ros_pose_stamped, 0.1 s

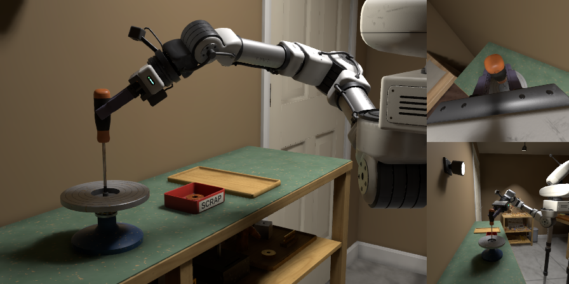R 720 211 264, 60 58 -56, 69 -72 0, 33. Base. Camera -30 855 405, 60 -78 -21, -79 -61 -1
pose: {position: {x: 0.7204, y: 0.2105, z: 0.2638}, orientation: {x: -0.818, y: -0.330, z: -0.436, w: 0.177}}
gripper: {position: 0.0327}
base: {forward: 0.0000, left: 0.0000, turn_left: 0.000}

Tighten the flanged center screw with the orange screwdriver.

pose: {position: {x: 0.7203, y: 0.2106, z: 0.2599}, orientation: {x: -0.841, y: -0.274, z: -0.442, w: 0.152}}
gripper: {position: 0.0203}
